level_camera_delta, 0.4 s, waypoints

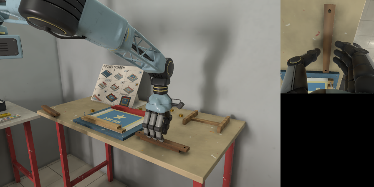R 76 378 800, -1 100 0, -62 0 -78, 42, tips 0 -34 176, 30 32 178, 0 31 178, -30 31 178. Camera 433, -1 25 97, 100 2 0

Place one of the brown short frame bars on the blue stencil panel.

R499533501500500499499t500500500i500500500m500500500r500500500
